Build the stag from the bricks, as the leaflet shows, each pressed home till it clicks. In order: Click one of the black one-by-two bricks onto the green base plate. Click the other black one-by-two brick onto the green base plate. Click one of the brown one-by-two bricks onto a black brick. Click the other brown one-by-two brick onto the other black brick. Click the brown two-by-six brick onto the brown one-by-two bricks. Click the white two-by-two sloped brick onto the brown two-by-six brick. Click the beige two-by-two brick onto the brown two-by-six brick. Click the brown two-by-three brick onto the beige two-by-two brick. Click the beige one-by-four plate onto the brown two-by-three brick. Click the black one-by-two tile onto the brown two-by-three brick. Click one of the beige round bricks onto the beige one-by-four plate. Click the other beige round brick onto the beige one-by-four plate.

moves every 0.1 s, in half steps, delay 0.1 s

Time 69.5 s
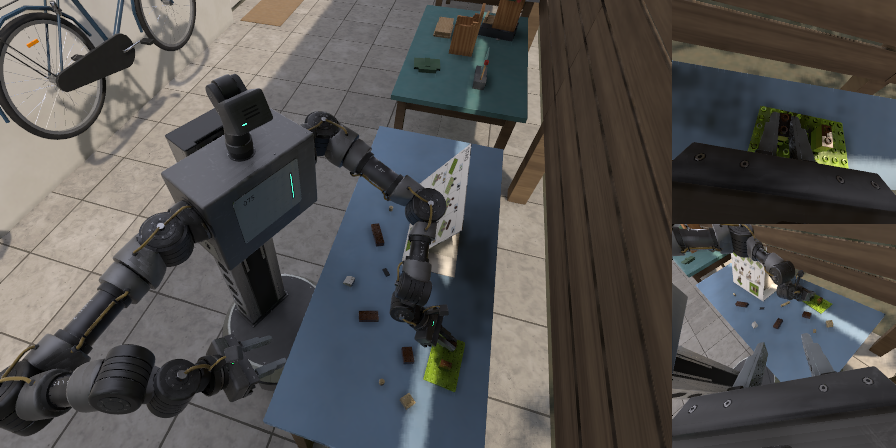C551 R465694321567556549559500419049e357676293 L585779355575559469461500408015e560704427

hold
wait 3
L501500503
hold
hold
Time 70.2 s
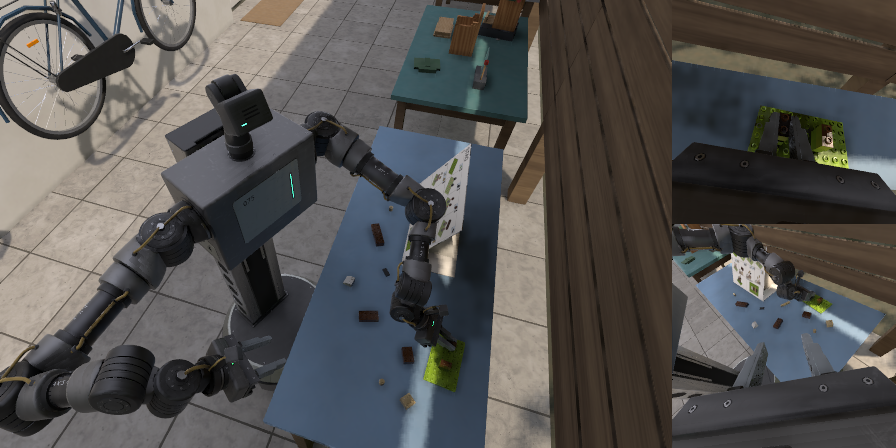C551 R465694321567556549559500419049e357676293 L585779355575559469461500408015e560704428

hold
L501502503
L501504503
L501506503
hold
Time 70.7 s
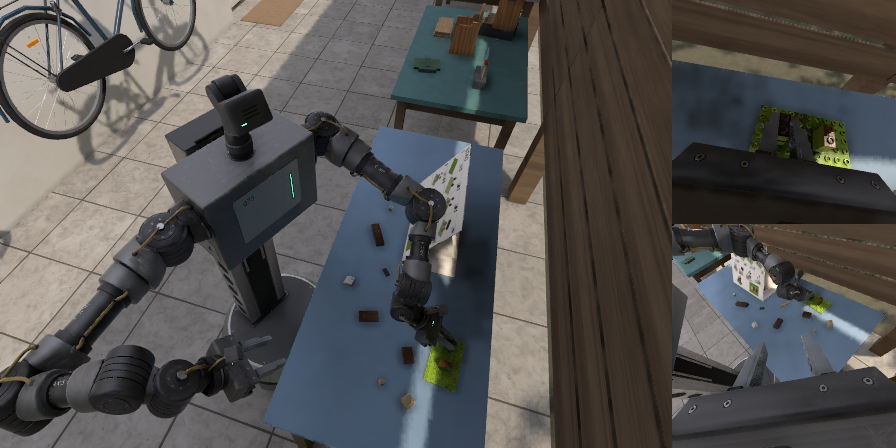C551 R465694321567556549559500419049e357676293 L586779355575559469461500408015e560704428

L500506500
L500506500
L500506500
hold
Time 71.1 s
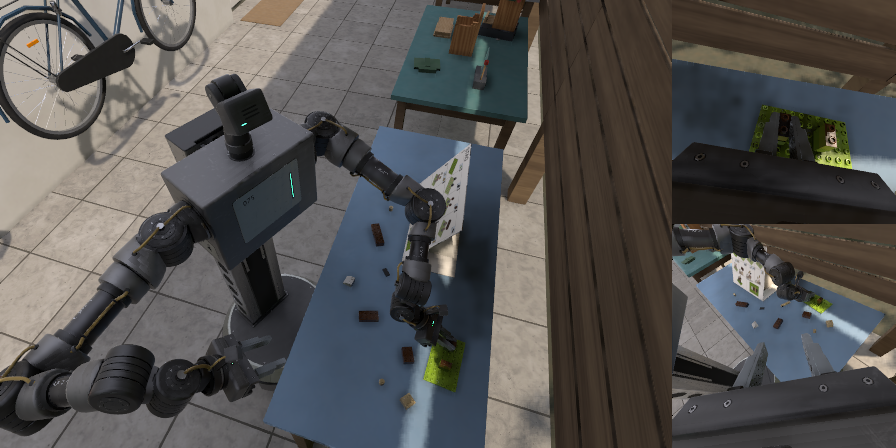C551 R464694321567556549559500419049e357676293 L586780355575558469462500408015e560704428

hold
L500500500
L500496500
hold
L498496499
L498500499
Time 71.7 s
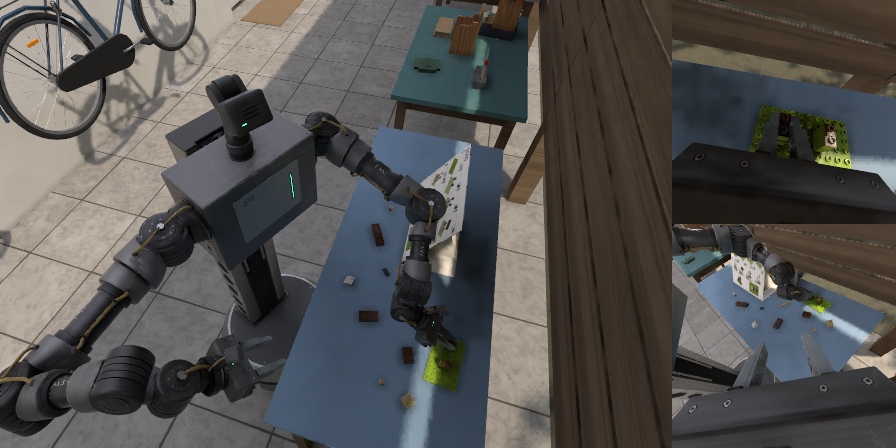C551 R465694321567556549559500419049e357676293 L586779355575559469461500408015e560704428

L498502499
L500506500
L500508500
hold
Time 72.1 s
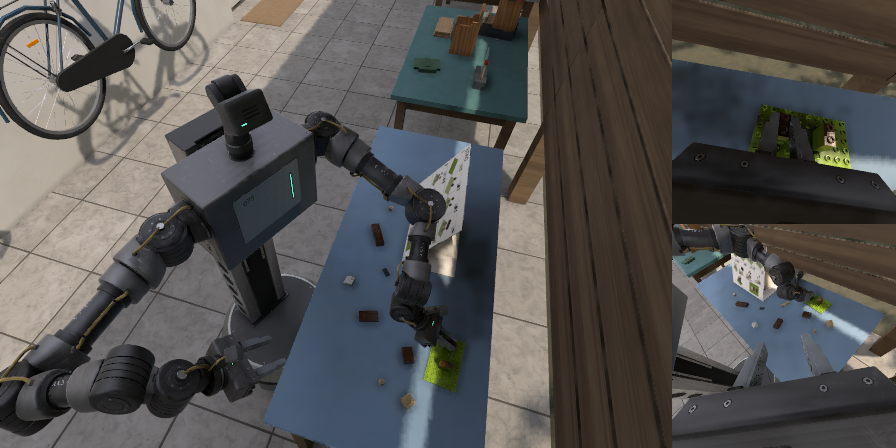C551 R465694321567556549559500419049e357676293 L585780355575559469461500408015e560704428

hold
hold
hold
L500506500
L500510500
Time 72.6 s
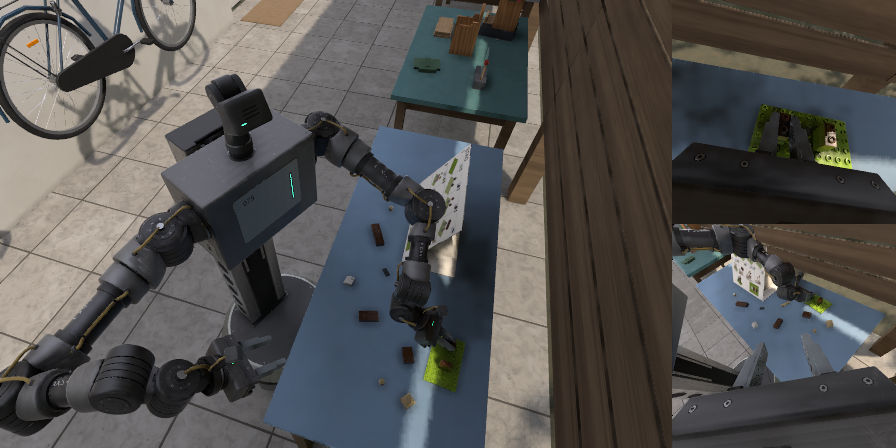C551 R465694321567556549559500419049e357676293 L585780355575558469462500408015e560704427

L500512500
L500512500
hold
hold
hold
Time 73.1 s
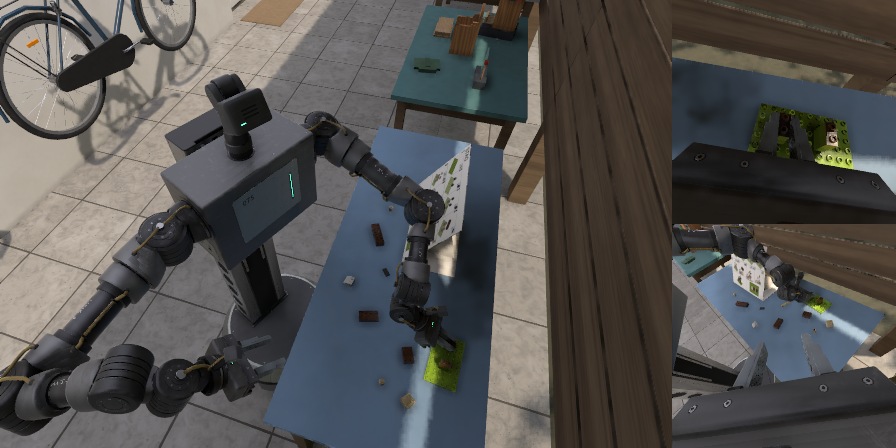C551 R464694321567556549559500419049e357676293 L585781355575558469462500408015e560705427

L499512502501500503500
L499514502
L499516502
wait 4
L499518502
hold
hold
hold
L499520502
L499522502
hold
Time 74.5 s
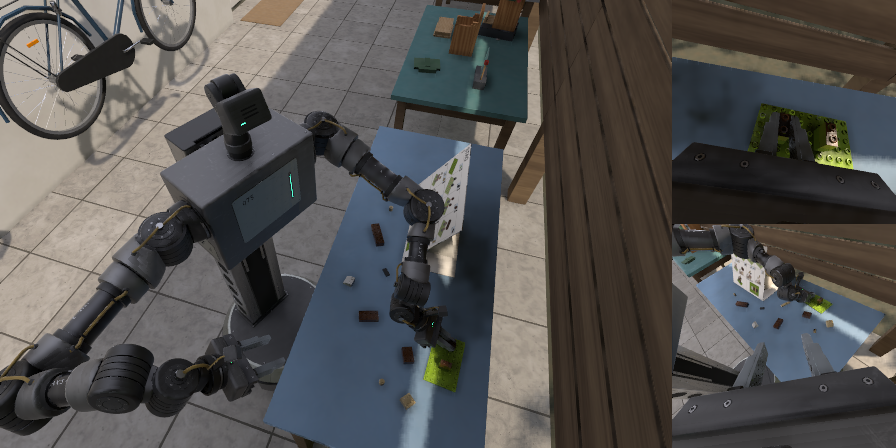C551 R464694321567556549559500419049e357676293 L585781355575558469462500408015e560705427

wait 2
L499524502
L499526502
hold
L499528502
hold
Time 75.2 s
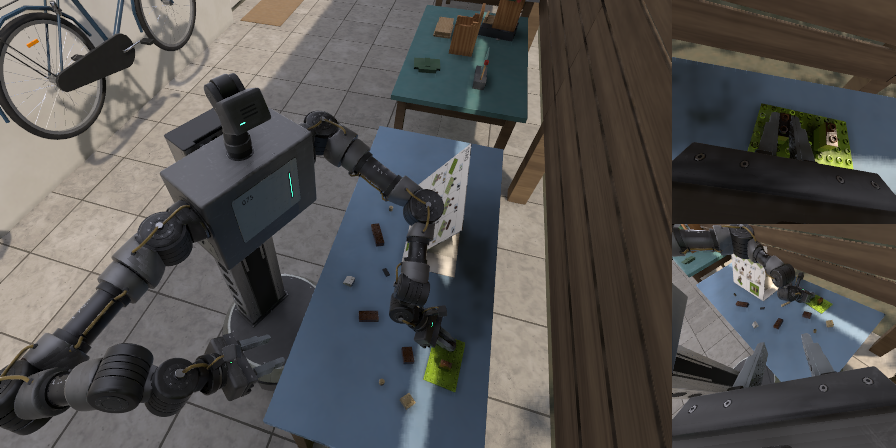C551 R464694321567556549559500419049e357676293 L585781355575558469462500408015e560705427

hold
L499514502
L499504502502502505515
L499502502
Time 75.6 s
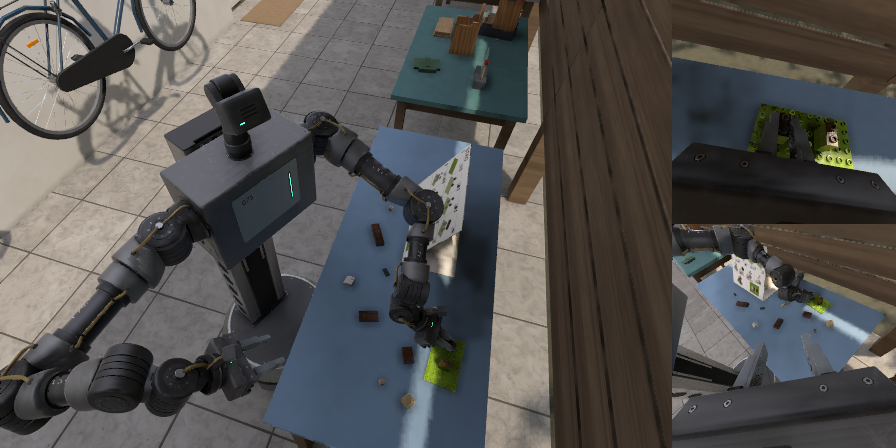C551 R464694321567556549559500419049e357676293 L585781355575558469462500408015e560705427

hold
R499498502
hold
hold
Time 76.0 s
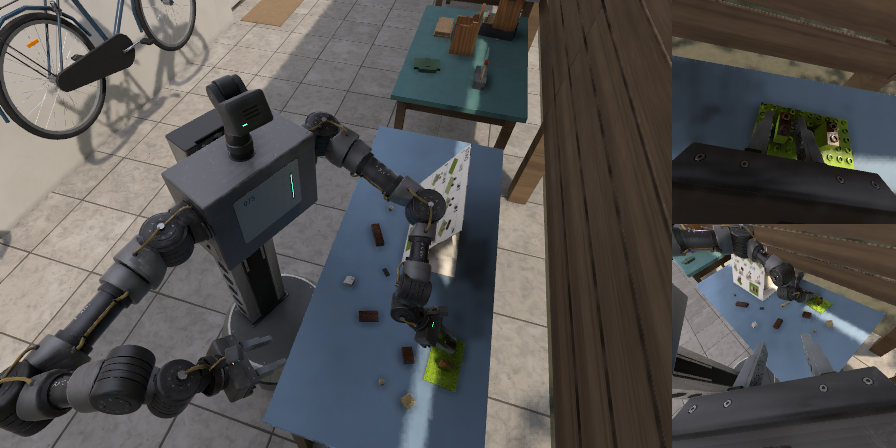C551 R465694321567556549559500419049e358676293 L585781355574559469461499408030e560704428

hold
L502500501
hold
hold
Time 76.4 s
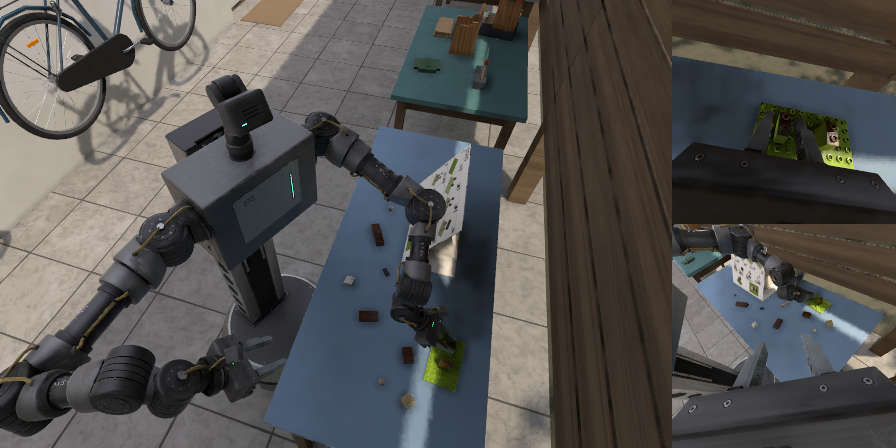C551 R465694321567556549559500419049e358676293 L585781355574560469461500408030e560704428

R519516516500498500503 L499470502
R537534532500494500500 L500440504
R560552551499490502500 L504408518500506500500e529462531
R569560558499490502500 L507400535500510500500e538452544
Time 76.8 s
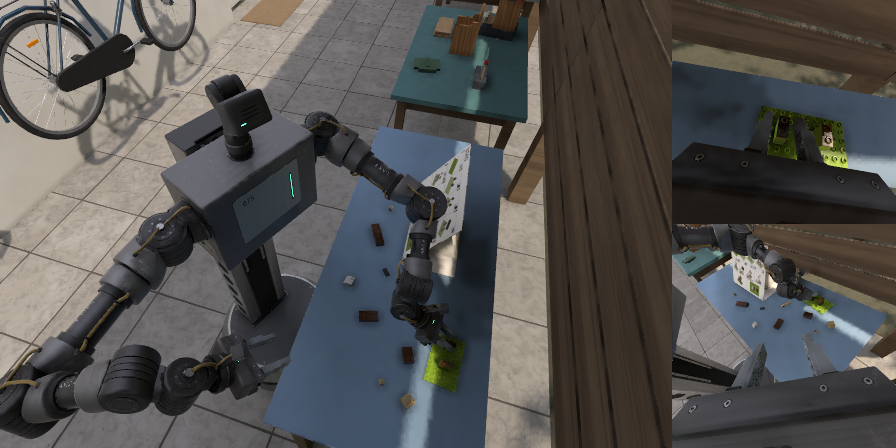C551 R468697323566556550560500420052e361677291 L585776356574559468461499408030e562703429

R574564562499490502500 L507394548500514500500e542446558
R575566565497490501500 L507392553500514500500e542440559
R573566564497490501500 L506390555501516498500e539416556
R574566562497490501503 L508392556501516498500e534384553
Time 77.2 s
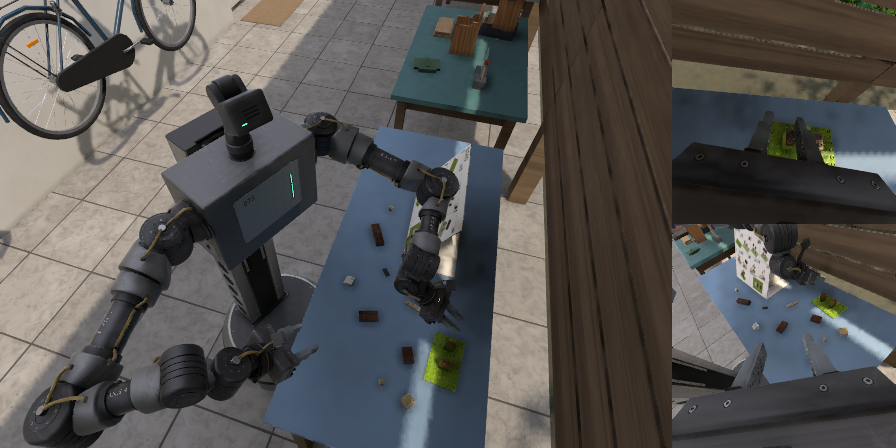C551 R483710336561558554567500425052e384686286 L586753365570559461452499412030e571689442

R574566562499490502500 L507394557501516498500e527364557
R574564562499490502500 L508394560500516500500e521360569
R576566563499490502500 L507396562502516501500e515388589
R576566563497490501500 L508398564502516501500e513418612
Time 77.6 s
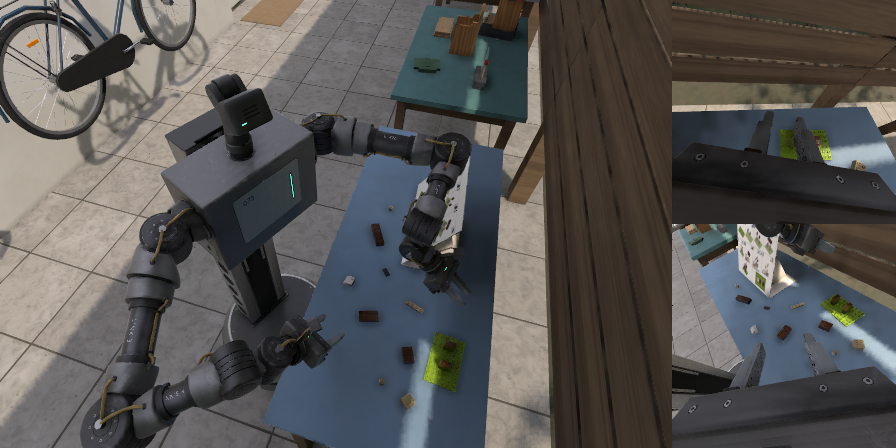C551 R496722347557558558571500430055e399693286 L587735374567558454444500417030e575669451

R577566564497488501500 L508402572500520500500e511448638
R577566564498488499500 L508410581500524500500
R576566563498490499500 L507424591500526500500
R574566562499490502503 L507434596500528500500
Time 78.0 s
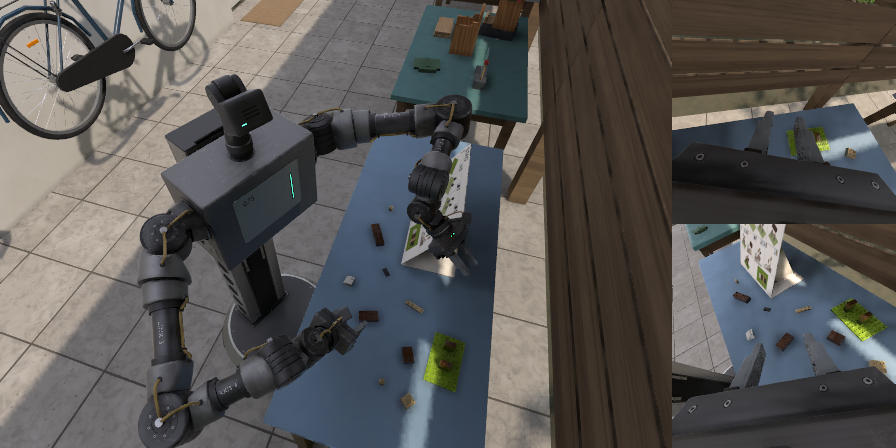C551 R511734359552559562577500436055e419702291 L589717387561558446434500425030e577657475

R575566561499490502500 L508442603500532500500
R573566560497490501500 L509450606498532499500
R566576556497492501500 L509456610498534499500
R557586551497492501500 L509458610497534501500
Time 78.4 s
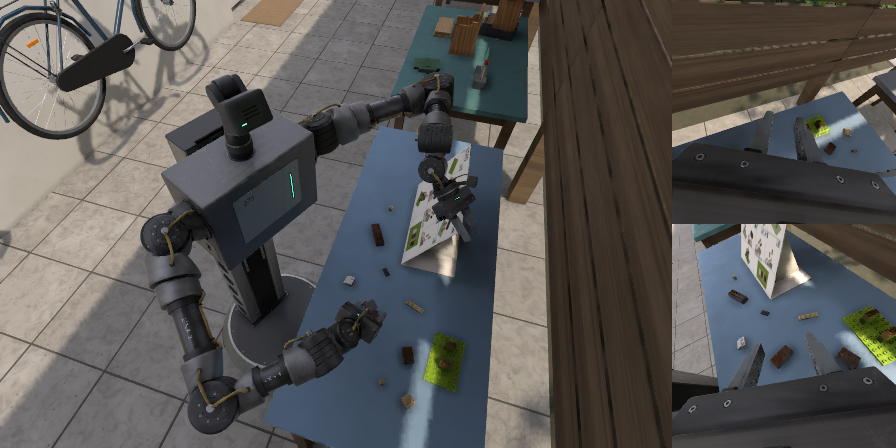C551 R527749372546560565582500442058e440710302 L591704409548558435419501441030e568664519

R539596538498492499500 L508458607497532501500
R523598525498494499500 L506460602498530499500
R512586513500496500500 L504468585500526500500
R507568508500498500500 L504476567500520500500
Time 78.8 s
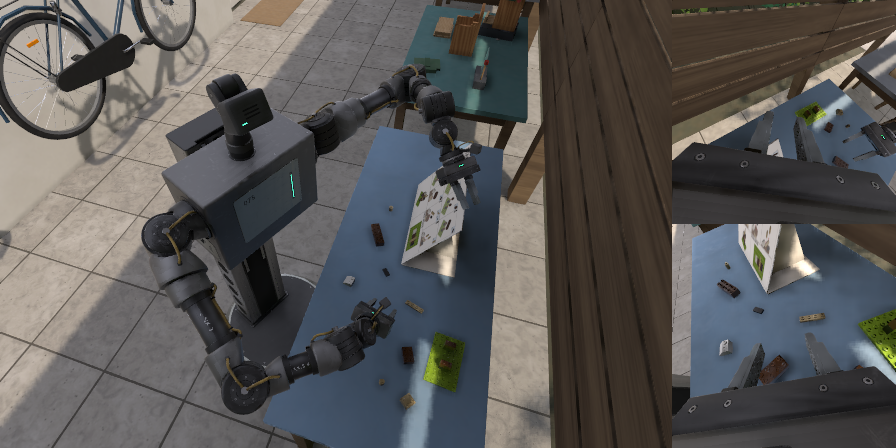C551 R533764379543561567584500446058e447717309 L592697427536557426410500457030e557670537

R504540505 L503486538500512500500
R501518503
L499500502
hold
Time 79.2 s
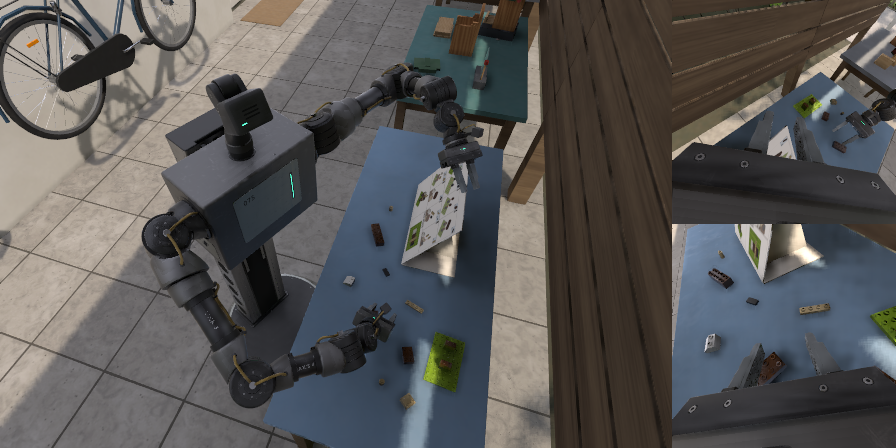C551 R534774381542561567585500447058e448721313 L593694436529557423406500465030e551673544

hold
hold
B500500501
L501500498 B499500507
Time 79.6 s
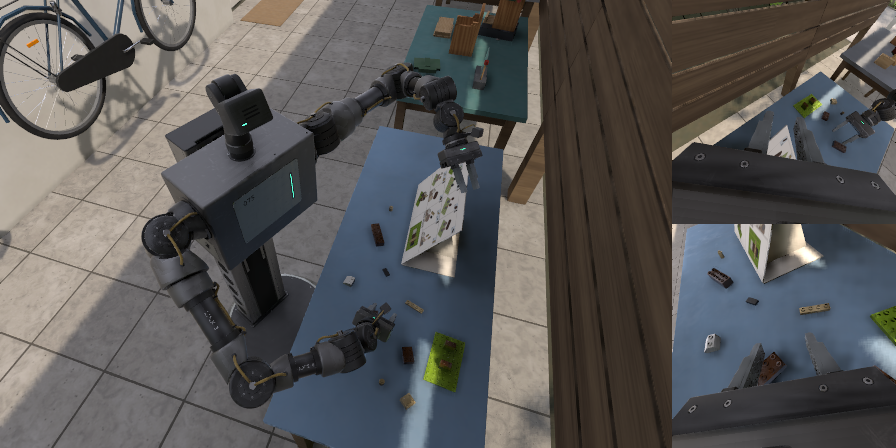C551 R534774381542561567585500447058e448721313 L593694436529557423406500465030e551673544

B498500518
B496500531
L499500506 B495500543
R500498504 B493500553
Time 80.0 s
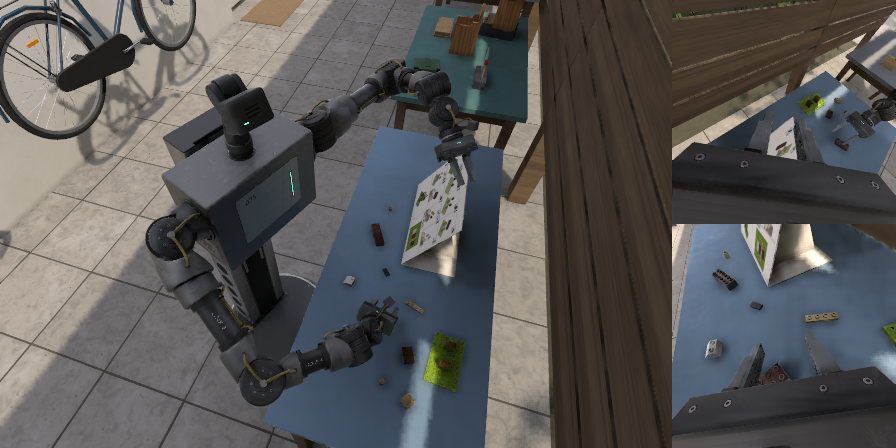C551 R537774388538561570588500452058e453721314 L592694446533558425409500460030e545673550

R501498503500498500500 L497500505 B492500563
B491499570
R499500502 B490499576
L499498502 B489499579
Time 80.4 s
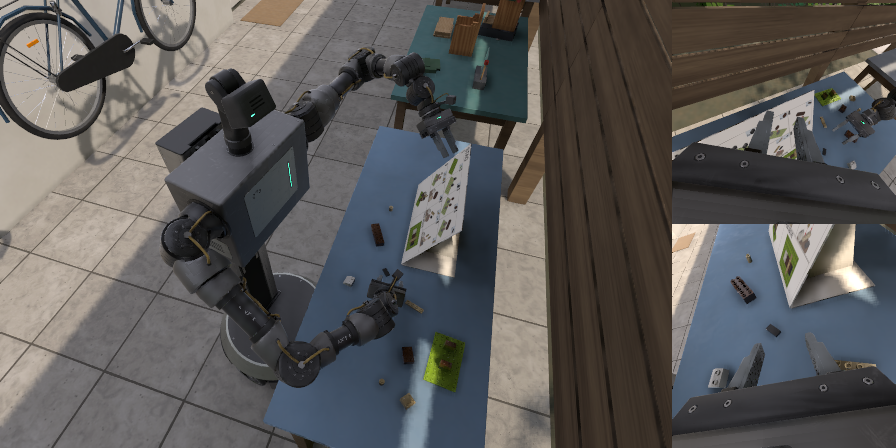C551 R542774415521561577596500473058e478720326 L583694485549557434419500441030e513673577

B490499579
B490499580
B490499576
B491499571
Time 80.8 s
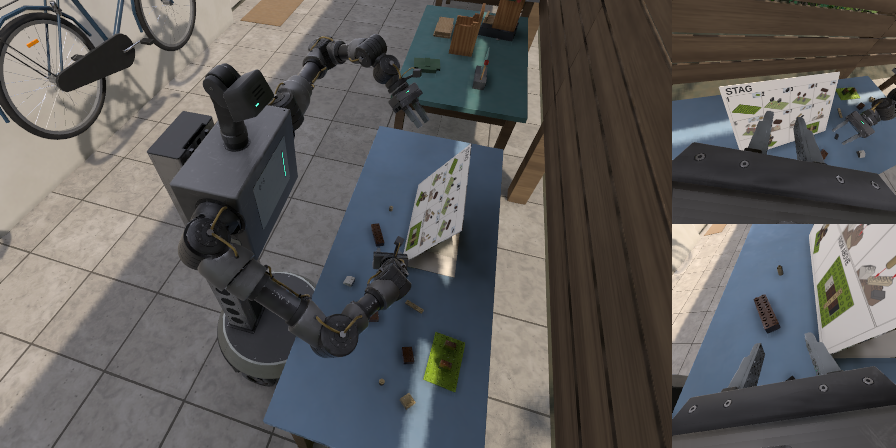C551 R541774445503561579600500496058e499721343 L565694522562557447435500424030e476673595

B492499562
B493500553
L502500496 B494500542
R502500496 L503500495 B496500530
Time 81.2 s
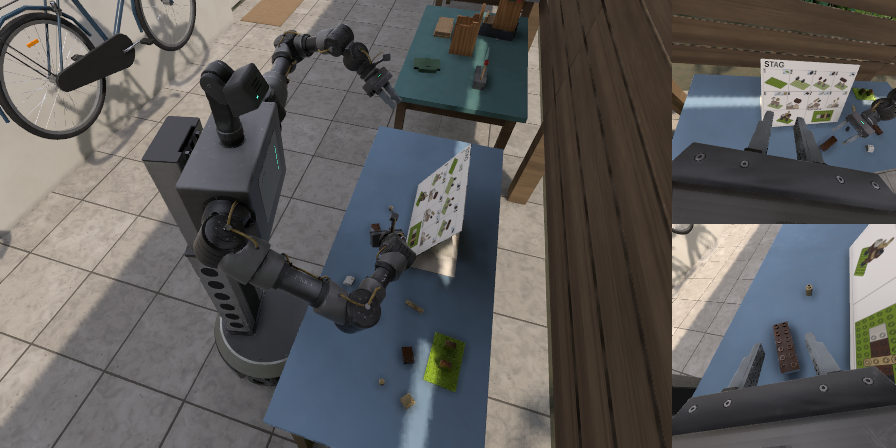C551 R536774465491561579599500512058e511721357 L548694544570557457448500415030e448673602

R502500496 B498500519
R502500496
R502500496 L504500497
L502500496
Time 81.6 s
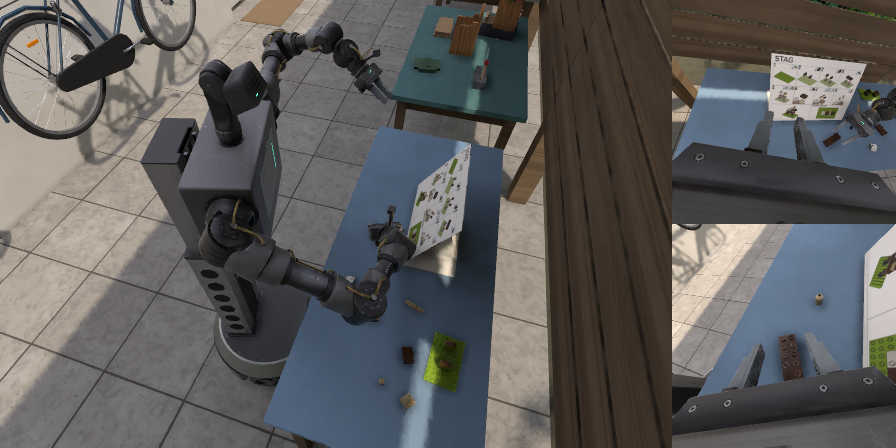C551 R535774468488561578599500515058e513720360 L544694548571557460451500413030e442673603

hold
hold
hold
hold
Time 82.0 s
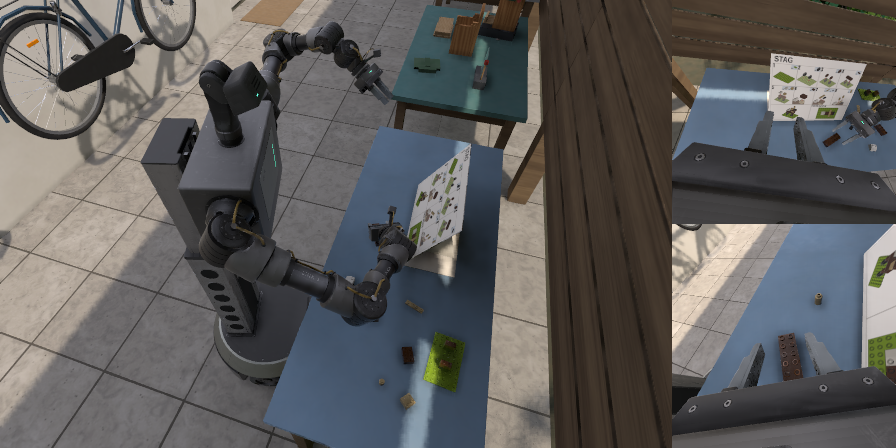C551 R535774468488561578599500515058e513720360 L544694548571557460451500413030e443673603

hold
R500520504
R499540511500500500495
R498556513
R499556511500500500488
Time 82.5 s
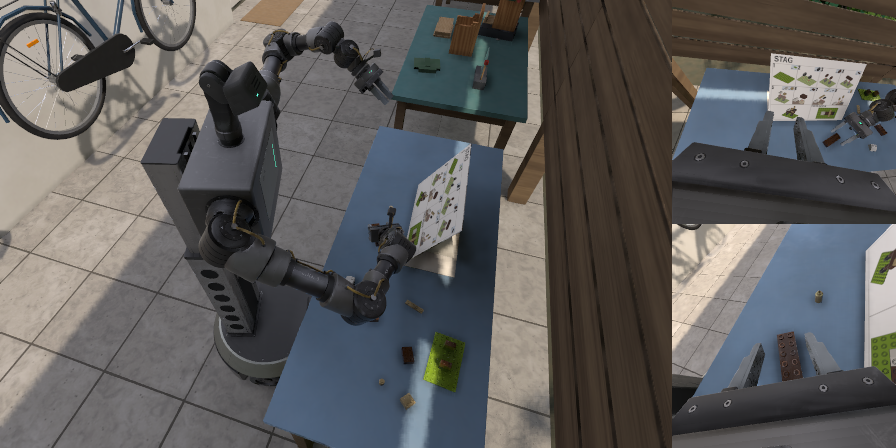C551 R535778469488561578599500515058e512723363 L544694548571557460451500413030e443673603

R499546506
R499534502
hold
R501508498
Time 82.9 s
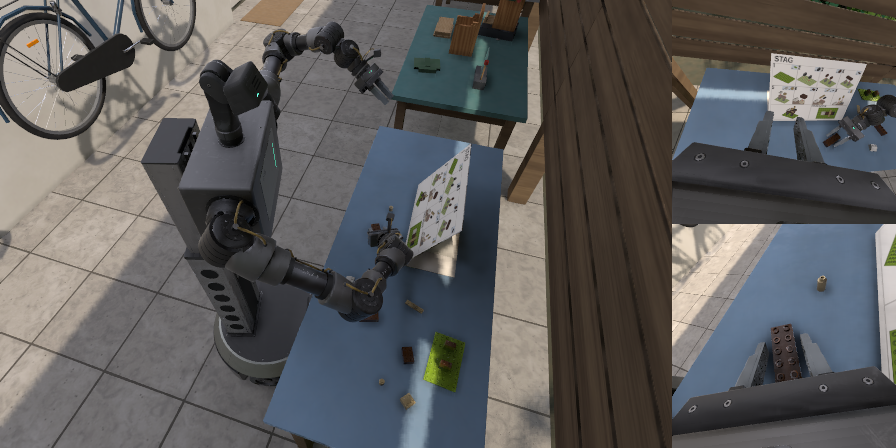C551 R535787470488561578599500515046e511726366 L544694548571557460451500413030e443673603

R500500500
R500500500500500500476
hold
hold
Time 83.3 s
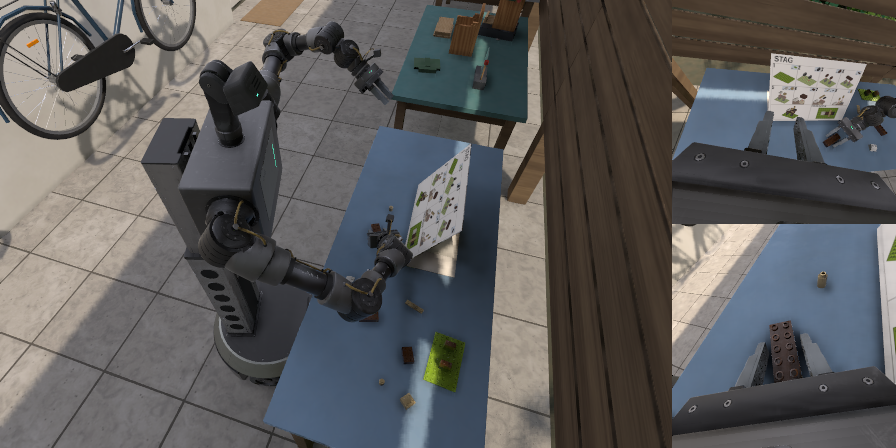C551 R535787470488561578599500515045e511726366 L544694548571557460451500413030e443673603

hold
hold
hold
R503472490500502500500
R509448478500504500500
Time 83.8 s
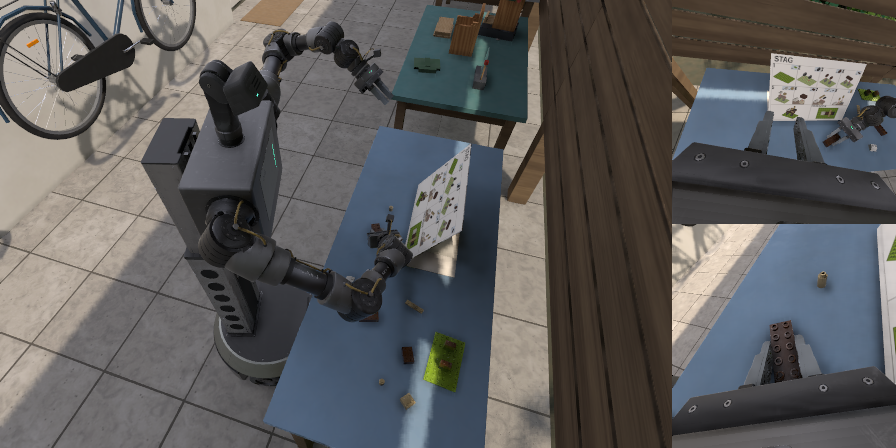C551 R535787470488561578599500515031e511726366 L544694548571557460451500413030e443673603

R523442442500508500500
R533460409500510500500
R543476385500514500500
R547484381502514501500
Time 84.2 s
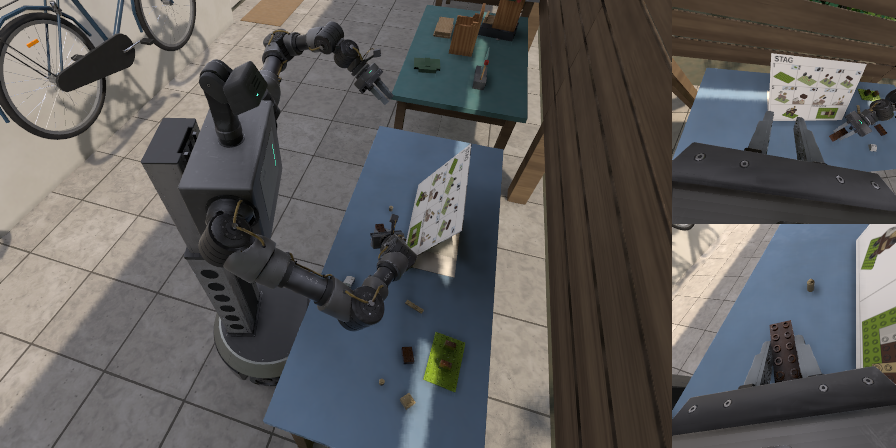C551 R540778458493561579600500509031e510721351 L544694548571557460451500413030e443673603

R547488381500516500500
R547490382500516500500
R544490383500516500500
R545490381500514500500
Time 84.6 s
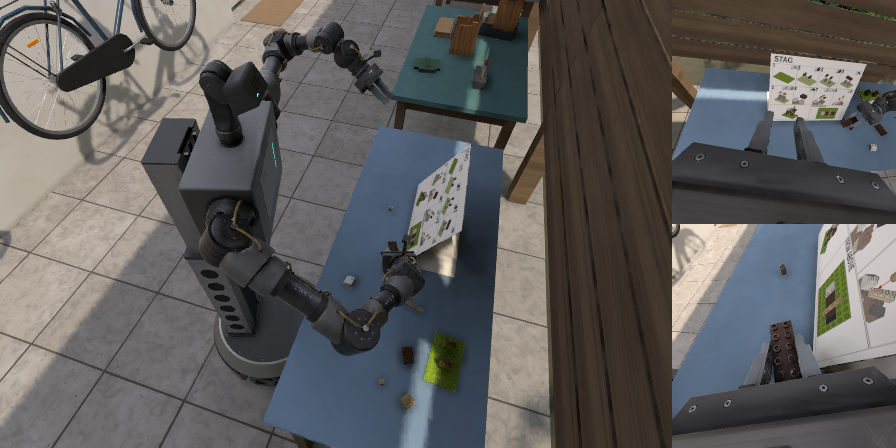C551 R549775435501561579600500499031e505717335 L544694548571557460451500413030e443673603

R546490380500514500500
R547490381500516500500
R547490381500516500500
R547490382500516500500
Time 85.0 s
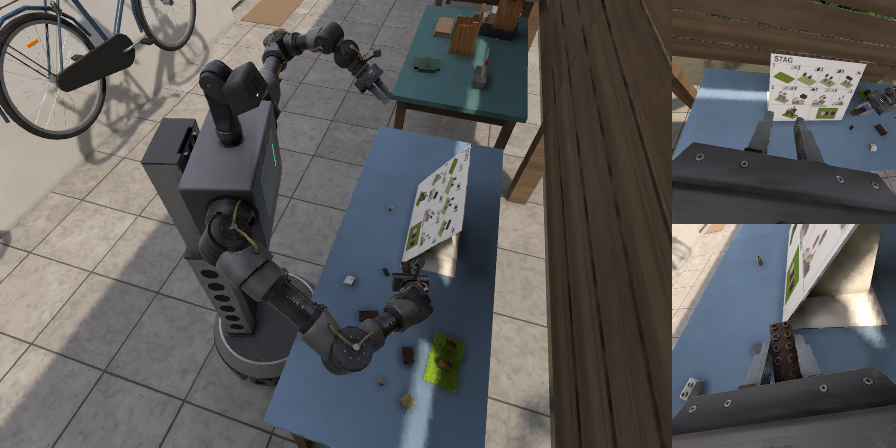C551 R558773412509561579599500489031e500712324 L544694548571557460451500413030e443673603

R547490382500514500500
R546490380500516500500
R545490381500516500500
R546490380500516500500
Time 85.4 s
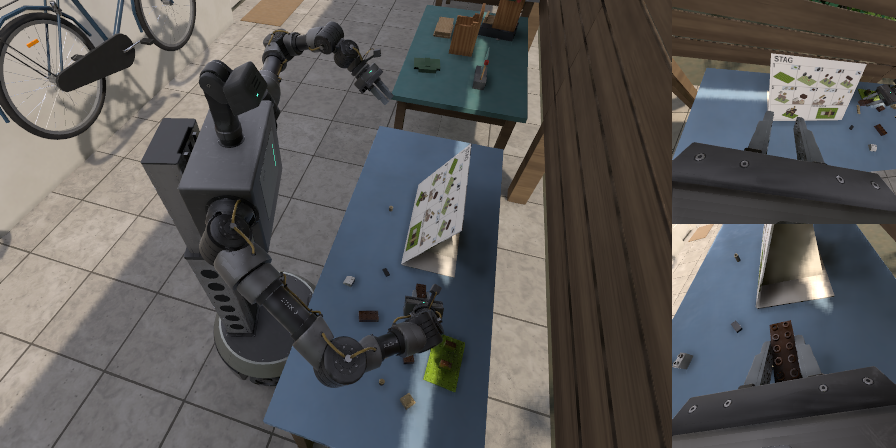C551 R567771389517561578598500479031e497707317 L544694548571557460451500413030e443673603

R547490382500514500500
R547490381500516500500
R546492384499516502500
R543496389497514501500
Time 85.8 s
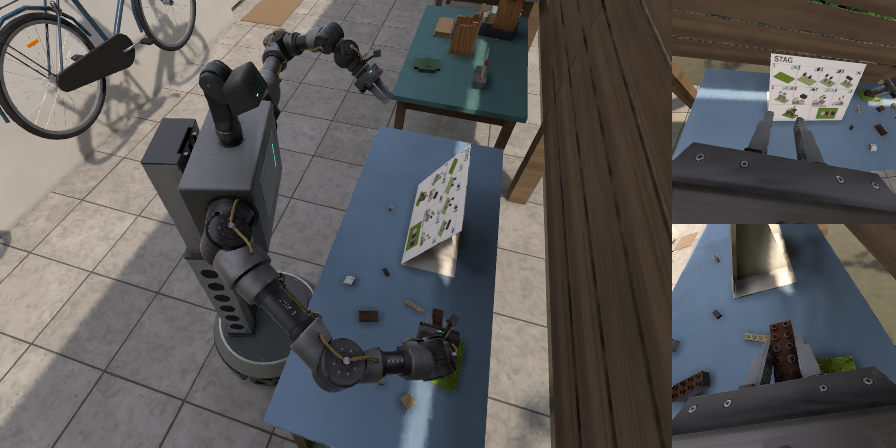C551 R576769366525560576595500469031e498702316 L544694548571557460451500413030e443673603

R533510413498512499500
R523526442
R511530474500504500500
R505522491
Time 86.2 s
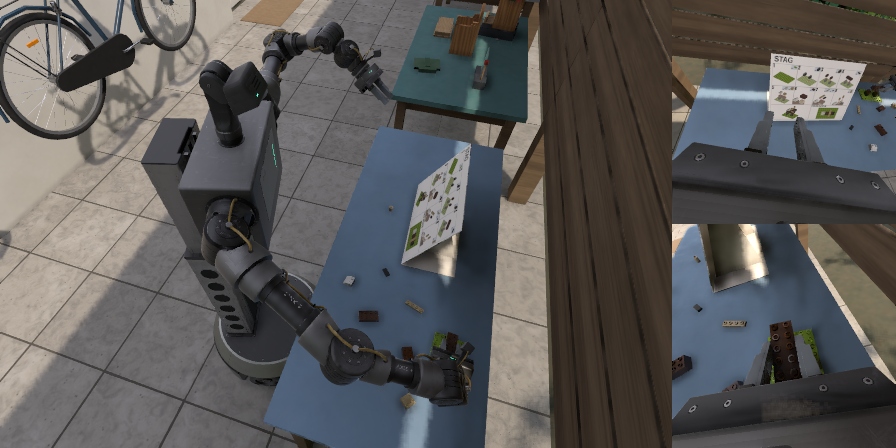C551 R581772351530561574593500462031e504701322 L544694548571557460451500413030e443673603

R500514500
hold
R500502500
hold
